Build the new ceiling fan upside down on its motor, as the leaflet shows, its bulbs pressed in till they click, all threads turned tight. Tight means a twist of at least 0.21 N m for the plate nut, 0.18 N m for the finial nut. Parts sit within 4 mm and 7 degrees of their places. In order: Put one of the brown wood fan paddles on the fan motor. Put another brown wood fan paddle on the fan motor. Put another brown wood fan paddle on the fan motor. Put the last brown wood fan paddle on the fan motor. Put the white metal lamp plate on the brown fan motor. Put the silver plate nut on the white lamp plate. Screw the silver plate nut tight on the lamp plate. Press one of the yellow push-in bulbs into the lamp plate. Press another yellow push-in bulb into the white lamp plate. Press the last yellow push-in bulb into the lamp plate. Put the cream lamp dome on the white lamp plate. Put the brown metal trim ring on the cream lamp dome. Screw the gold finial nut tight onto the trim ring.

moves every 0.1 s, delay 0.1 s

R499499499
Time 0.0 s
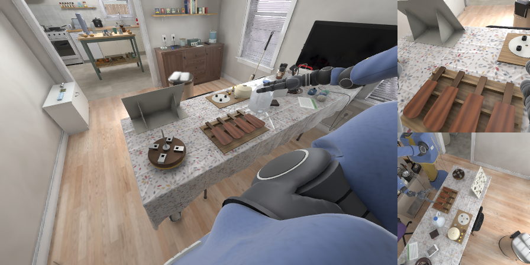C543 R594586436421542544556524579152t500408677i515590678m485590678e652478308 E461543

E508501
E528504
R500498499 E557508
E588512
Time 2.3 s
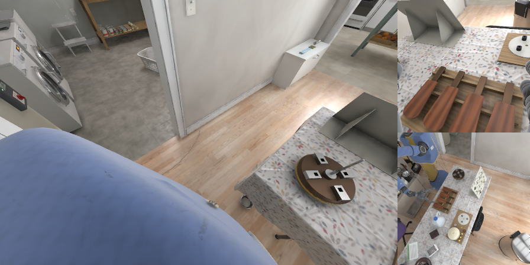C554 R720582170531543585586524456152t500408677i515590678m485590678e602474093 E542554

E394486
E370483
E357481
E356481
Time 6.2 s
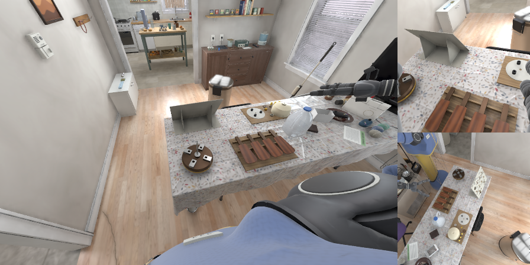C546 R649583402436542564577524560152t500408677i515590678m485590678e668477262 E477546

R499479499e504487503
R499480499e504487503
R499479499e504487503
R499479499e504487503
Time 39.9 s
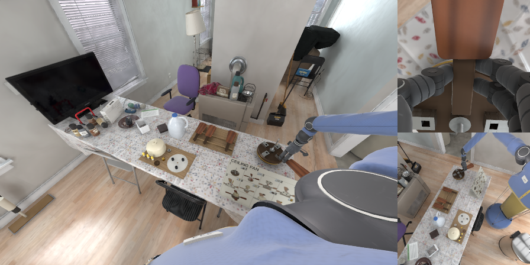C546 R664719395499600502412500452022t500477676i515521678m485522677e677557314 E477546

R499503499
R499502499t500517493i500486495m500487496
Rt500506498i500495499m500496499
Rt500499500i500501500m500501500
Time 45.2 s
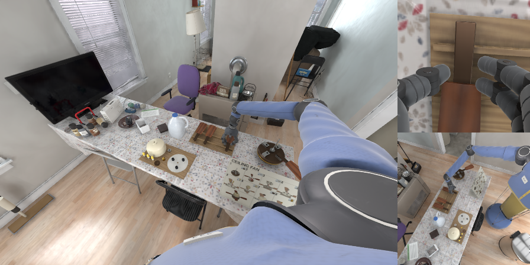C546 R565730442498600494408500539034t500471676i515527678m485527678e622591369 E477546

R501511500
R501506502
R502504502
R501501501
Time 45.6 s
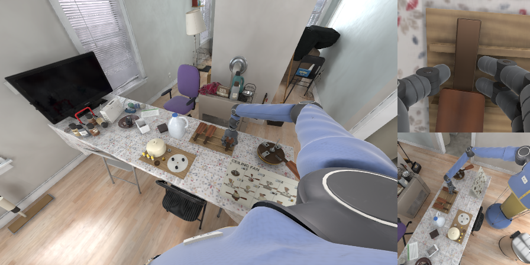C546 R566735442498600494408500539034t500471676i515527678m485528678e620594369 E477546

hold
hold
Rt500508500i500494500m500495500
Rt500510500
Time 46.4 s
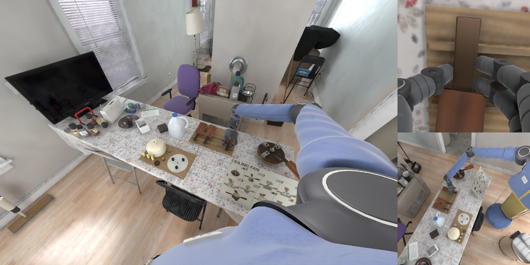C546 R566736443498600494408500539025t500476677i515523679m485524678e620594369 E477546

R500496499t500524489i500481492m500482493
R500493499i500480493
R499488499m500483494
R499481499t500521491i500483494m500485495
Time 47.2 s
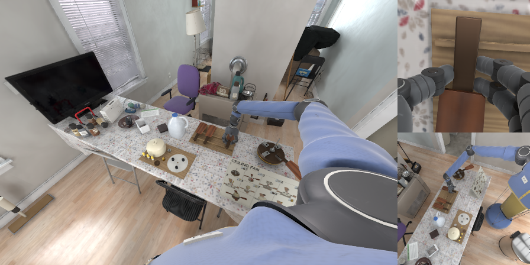C546 R566728443497600494408500539023t500478676i515523678m485522678e622591369 E477546

Rt500523490
hold
hold
R500492499
R502486499501499500500e501493502
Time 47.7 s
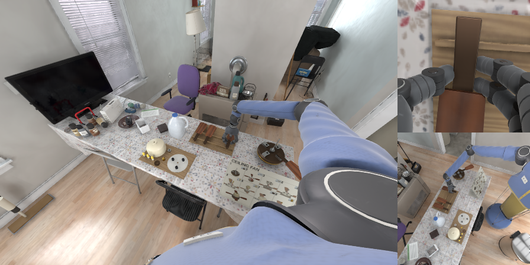C546 R566728443498600494408500539022t500478676i515522678m485522678e623591369 E477546

R512481499501495500500
R524479499501491500500
R538482499501486500500
R548487500502482500500
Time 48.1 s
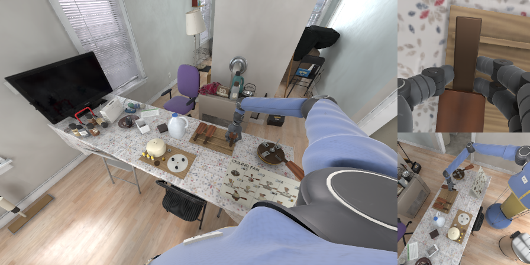C546 R574721443498600495404500529022t500478676i515522678m485522678e628586367 E477546

R552489500502480500500
R552488500501480500500
R551488500501481500500
R552489500501481500500e515488490
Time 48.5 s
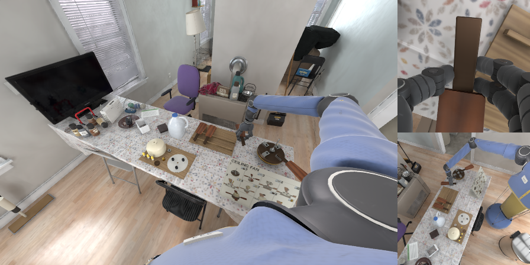C546 R596717444499600496400499500022t500478676i515522678m485522678e638580361 E477546

R553489499502480500500e515488491
R552488500502481499500
R552488499502481499500
R551490500501481499500
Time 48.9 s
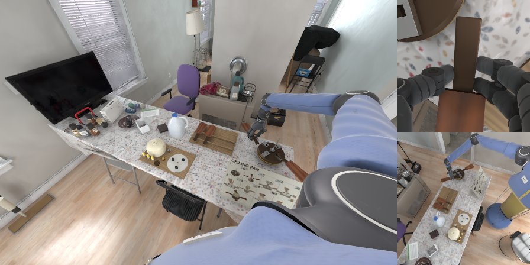C546 R619713444500600498404500471022t500478676i515522678m485522678e646574355 E477546

R542497499501484499500
R530504499501488500500
R516508499501494500500
R504509499
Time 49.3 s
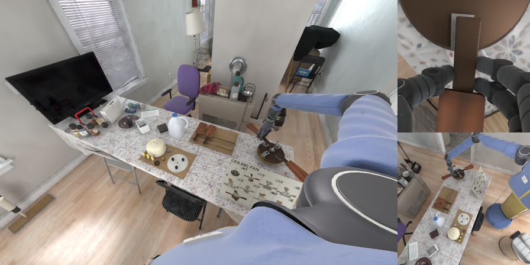C546 R636713444501600498413500451022t500478676i515522678m485522678e650572351 E477546

R499505499
hold
hold
hold
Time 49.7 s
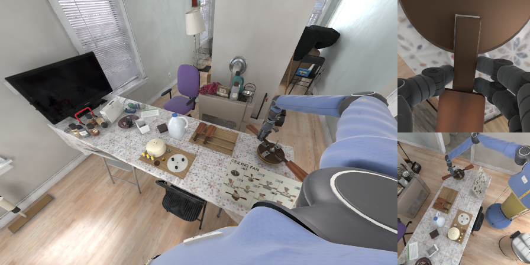C546 R636716444501600499413500451022t500478676i515522678m485522678e649573352 E477546

hold
R500499499
R500501500501500500500
hold
hold
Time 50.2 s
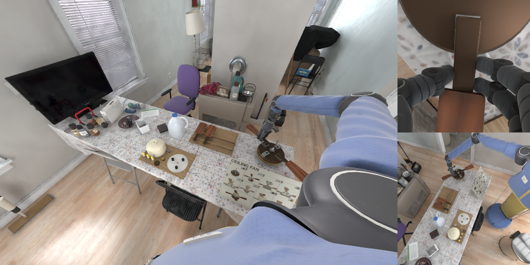C546 R637717445501600499413500451022t500478676i515522678m485522678e649574352 E477546

hold
R500497498
hold
hold
R500497498
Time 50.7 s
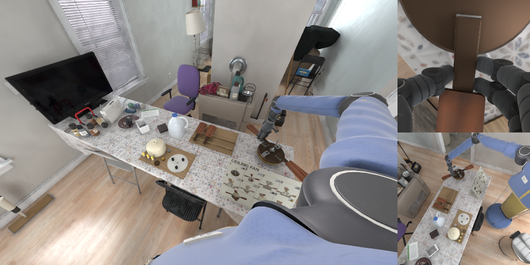C546 R637717445501600499413501451022t500478676i515522678m485522678e649574352 E477546

hold
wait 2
R499499498
R499500499
R499501499
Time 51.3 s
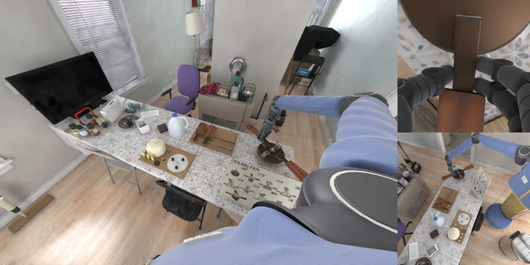C546 R637717445501600499413501451022t500478676i515522678m485522678e649574351 E477546

R499500498
R499500498
R500500498
hold
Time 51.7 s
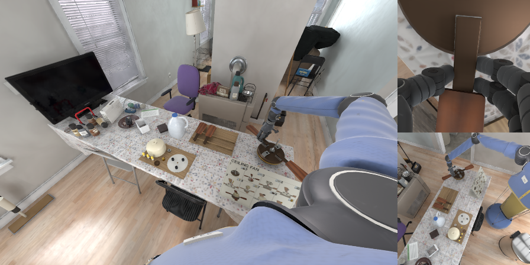C546 R637718444501600499413501451022t500478676i515522678m485522678e649574352 E477546

hold
hold
R499499498
R499501499
R499503499
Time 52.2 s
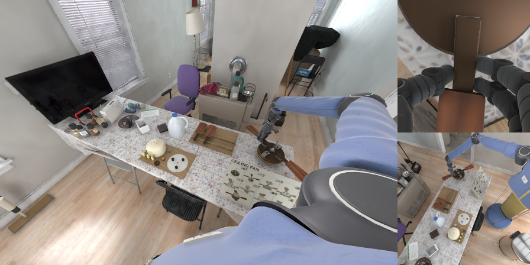C546 R637719444501600499413501451022t500478676i515522678m485522678e649575352 E477546

R499503499t500518493i500485495m500487495
Rt500506498i500495499m500495499
R500498498t500499500i500501500m500501500
Rt500498500i500502500m500502500
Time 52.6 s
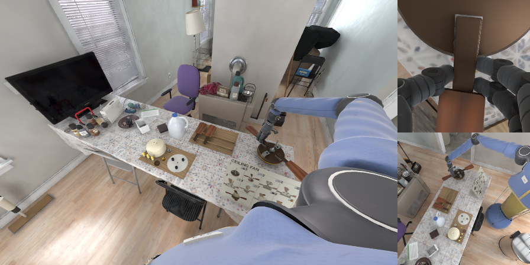C546 R637721445501600499413501451023t500477676i515523678m485522678e648576352 E477546

Rt500498500i500503500m500503500
Rt500497500i500504500m500504500
Rt500487500i500511500m500512500
Rt500488500
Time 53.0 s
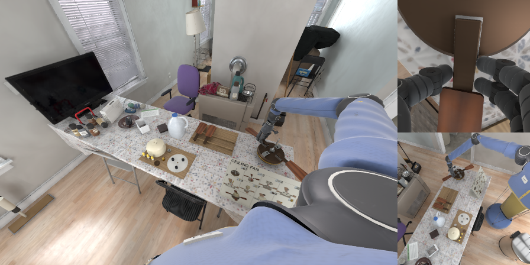C546 R637720445501600500413501451030t500474677i515526678m485526678e648575352 E477546

Rm500509500
Ri500503500m500503500
hold
R499492498i500501500
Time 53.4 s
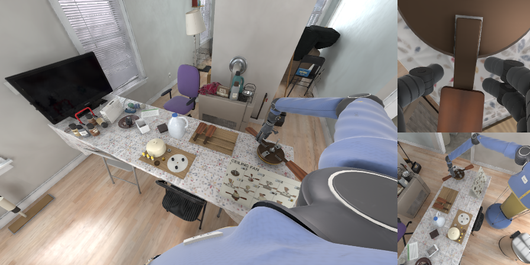C546 R637721445501600500413501451052t500462677i515536678m485537678e648575352 E477546

R499485498t500504500i500496500m500496500
R497476499t500505500i500495500m500495500
R492470500502501499500t500505500i500495500m500495500e505489497
R478476502507504498500t500505500i500495500m500495500e508490494
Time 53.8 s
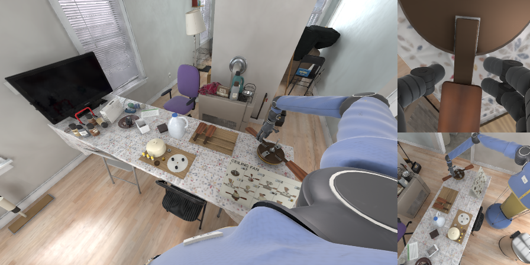C546 R636715444501600500413501451046t500465677i515533678m485534678e650573350 E477546

R462487505512506499500t500501500i500499500m500499500e508495493
R453494506515508499500t500507499i500495499m500495499
R449496506516509499500t500502500i500498500m500497500
R449497506517509500500t500508498i500493499m500493499
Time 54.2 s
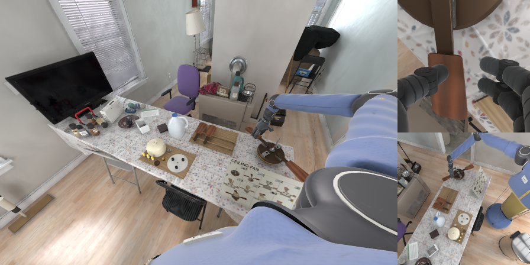C546 R622708447504599515409510459038t500469676i515529678m485530678e655569346 E477546

R449498506517508501500t500499500i500500501m500499500
R447497507516508502500m500501500
R445498507515509503500t500497501
R445498507512509504500i500501500e485512514
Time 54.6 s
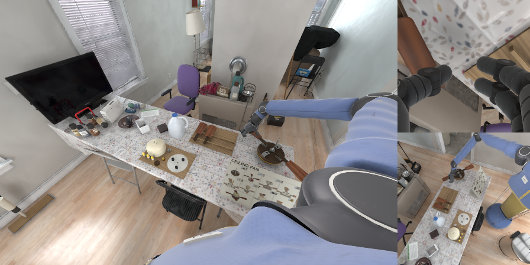C546 R603708451507593535405517473030t500473676i515526678m485526678e655571346 E477546

R445499508510508506500e481513517
R446498509507507507500e478513519
R446499508504507508500
R446498509502508508500
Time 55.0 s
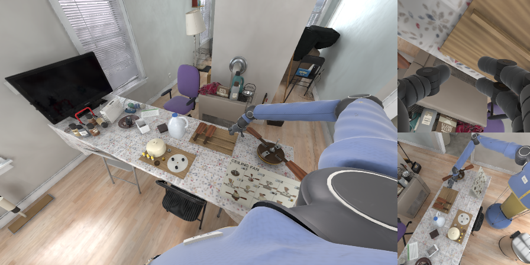C546 R579708455506587549402514489034t500471676i515527678m485527678e647577353 E477546

R446499509501508509500
R445499509498507509500
R446500509495507508500e463513525
R446500509492508507500e455511529
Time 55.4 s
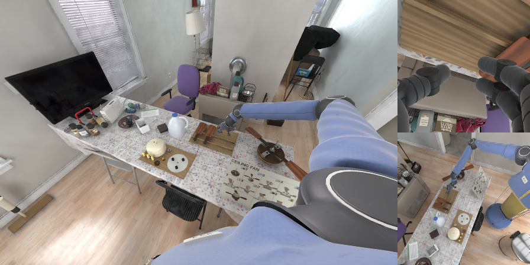C546 R552708460500587550400499502034t500471676i515527678m485527678e635583362 E477546

R445499510490508506500
R448499510487508504500
R450500509484508503500
R452500509483509502500
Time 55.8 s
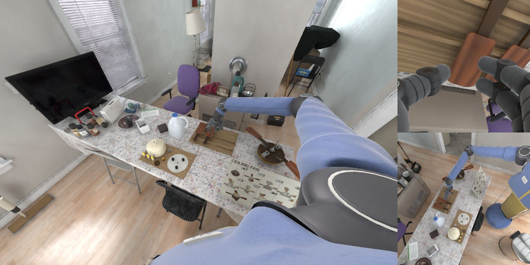C546 R529709464497593536401491515034t500471676i515527678m485527678e615588374 E477546

R453500510483509502500
R456500509485508501500e424505523
R459500507486507500500
R463500507487506500500
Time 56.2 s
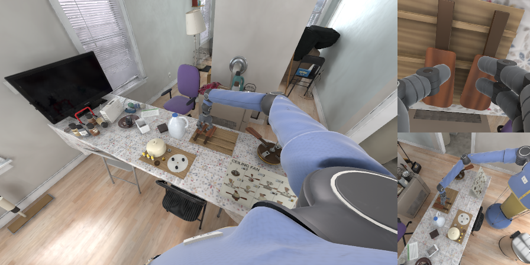C546 R509710468497599513405494529034t500471676i515527678m485527678e586591385 E477546

R468504505489505500500
R476506503492504499500e429501505
R488508501496503499500e451500502
R496506500e472502500
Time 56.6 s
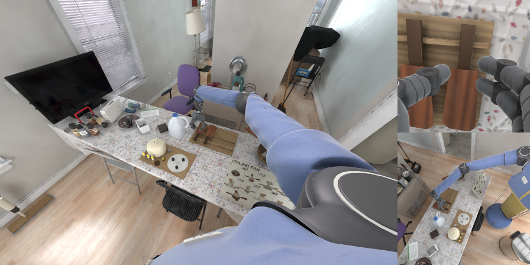C546 R496713470497600495407499537034t500471676i515527678m485527678e556592389 E477546

R501504497e485505500
R501500498e489503500
hold
hold
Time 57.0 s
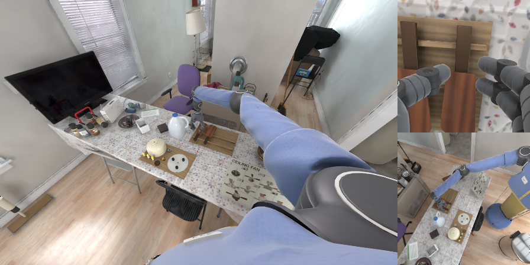C546 R495715471498600494408500538034t500471676i515527678m485527678e552592389 E477546

hold
hold
R500502498e489507499
R500509498e489514499
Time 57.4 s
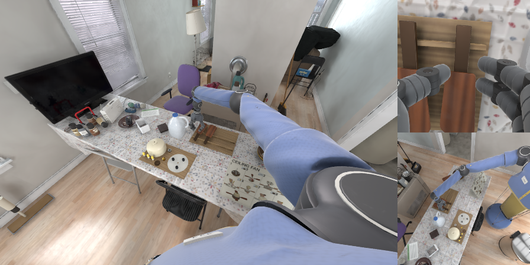C546 R495715471498600494408500538034t500471676i515527678m485527678e552592389 E477546

R500517497e488521499
R500520498e488523499
R499517498e490521500
R499510498e492517500
